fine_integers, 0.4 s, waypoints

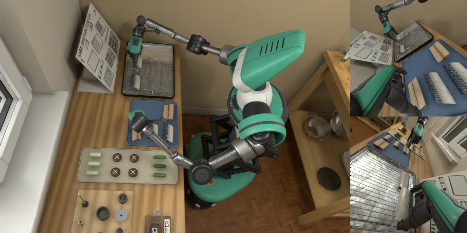R 614 -362 76, 1 0 -100, 27 96 0, 58, tips 15 -2 125, 15 97 126, 6 45 63, -10 43 56, -22 42 51. L 574 73 80, -1 -1 -100, -15 99 -1, 72, tips 15 12 123, 16 -106 124, 6 -44 75, -10 -40 66, -21 -39 59. Base. Camera 559 724 1191, -12 -53 -84, -99 3 12
61435,-36221,7562,4246,31019,-10,5807,1518,-246,12478,1515,9672,12619,606,4452,6280,-995,4318,5580,-2199,4155,5070,57409,7257,8008,2300,-31270,102,7159,1467,1171,12285,1554,-10584,12351,574,-4393,7454,-981,-3988,6596,-2133,-3910,5925,0,0,0

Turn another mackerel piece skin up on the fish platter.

61435,-36221,5062,4245,31018,-10,4336,1511,1548,12675,1548,8043,12846,606,4454,6272,-1024,4256,5607,-2169,4154,5062,57396,6758,5008,2345,-31425,57,7138,1472,1183,12282,1539,-10614,12411,572,-4393,7436,-984,-3993,6582,-2094,-3914,5895,8,42,1
